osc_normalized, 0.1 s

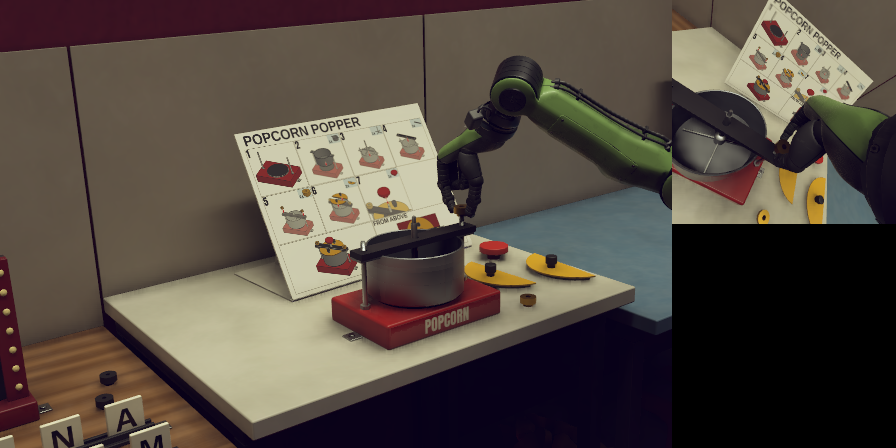R 589 -429 162, -1 0 -100, 61 -79 0, 11, tips 14 28 124, 16 65 125, 6 44 68, -10 41 61. Base. Camera 702 892 528, 6 -96 -28, -100 -5 -5

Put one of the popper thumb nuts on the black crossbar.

[-0.001, -0.004, -0.014, 0.000, 0.000, 0.000, 1.00, 0.000, 0.000, 0.000, 0.000, 0.000, 0.000, 0.000, 0.000, 0.000, 0.000, 0.000, 0.000, 0.000, 0.000, 0.000]
